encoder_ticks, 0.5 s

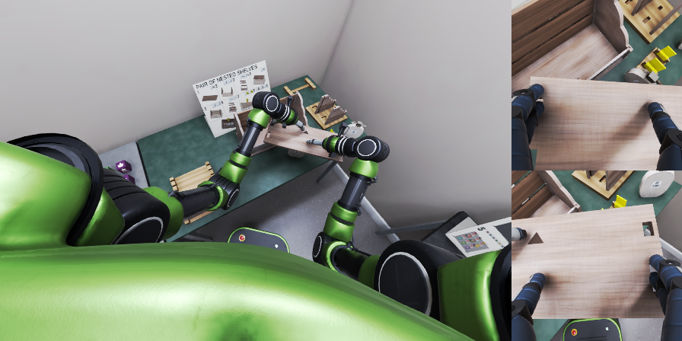R joints 8 3 123 46 -95 92, 557 -196 233, 52 2 -85, -6 -100 -6, 126, tips 0 -72 145, 12 71 147, -12 71 147. L joints -17 22 99 38 -86 100, 639 -19 232, 44 -12 -89, -12 -99 7, 126, tips 0 72 146, 12 -71 147, -12 -71 147. Torso joints 678. Base. Camera 95 11 861, 41 9 -91, 21 -98 0
2138,2085,3452,2567,966,3098,126,0,-72,145,12,71,147,-12,71,147,1854,2296,3173,2484,1069,3191,126,0,72,146,12,-71,147,-12,-71,147,678,0,0,2048

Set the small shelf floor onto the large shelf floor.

2139,2084,3455,2559,962,3099,126,0,-72,145,12,71,147,-12,93,135,1857,2297,3173,2480,1062,3186,126,0,72,145,12,-71,147,-12,-94,136,678,-24,13,2035
